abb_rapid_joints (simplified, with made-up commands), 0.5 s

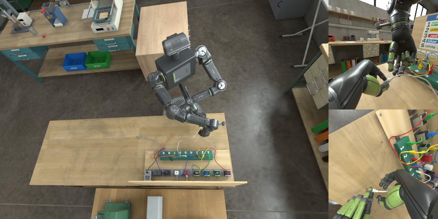R joints 92 9 -108 55 100 -96 63, 502 -95 109, -74 0 -68, 61 -42 -67, 25, tips 15 27 124, 24 67 125, 6 67 125, -10 40 66, -22 39 59. L joints 56 7 -98 103 -14 -103 144, 471 -72 78, 63 -38 -67, -71 -64 -31, 0, tips 16 -36 124, 17 -56 126, 6 -45 63, -10 -43 55, -22 -42 51. Torso joints 470. Base. Camera 863 -439 1492, -44 12 -89, 52 84 -15
T_ROB_R: MoveAbsJ [91.9,9.0,-108.2,55.3,100.3,-95.9,63.3], v10, fine, tool0;
T_ROB_R: g_MoveTo 24.9;
T_ROB_R: Set_thumb [15.4,26.9,124.2];
T_ROB_R: Set_index [24.1,66.8,125.5];
T_ROB_R: Set_middle [6.2,66.9,125.4];
T_ROB_R: Set_ring [-9.7,40.1,65.9];
T_ROB_R: Set_little [-21.6,39.3,59.2];
T_ROB_L: MoveAbsJ [55.5,6.6,-98.4,102.8,-14.3,-102.6,144.5], v10, fine, tool0;
T_ROB_L: g_MoveTo 0.0;
T_ROB_L: Set_thumb [16.5,-35.8,124.3];
T_ROB_L: Set_index [16.7,-56.3,126.1];
T_ROB_L: Set_middle [6.3,-44.9,62.5];
T_ROB_L: Set_ring [-9.7,-43.3,55.5];
T_ROB_L: Set_little [-21.9,-41.6,51.0];
Set_torso [470.4];
Set_base [0.0,0.0,0.0];

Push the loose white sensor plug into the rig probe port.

T_ROB_R: MoveAbsJ [90.3,8.5,-107.8,54.0,100.5,-95.8,61.2], v20, fine, tool0;
T_ROB_R: g_MoveTo 25.3;
T_ROB_R: Set_thumb [15.6,26.7,124.1];
T_ROB_R: Set_index [24.1,66.4,125.7];
T_ROB_R: Set_middle [6.1,66.5,125.6];
T_ROB_R: Set_ring [-9.8,40.1,65.8];
T_ROB_R: Set_little [-21.5,39.3,59.3];
T_ROB_L: Set_thumb [19.2,-51.0,119.2];
T_ROB_L: Set_index [18.7,-39.9,119.7];
T_ROB_L: Set_middle [6.3,-44.9,62.4];
T_ROB_L: Set_ring [-9.8,-43.6,55.3];
T_ROB_L: Set_little [-21.3,-40.9,51.2];
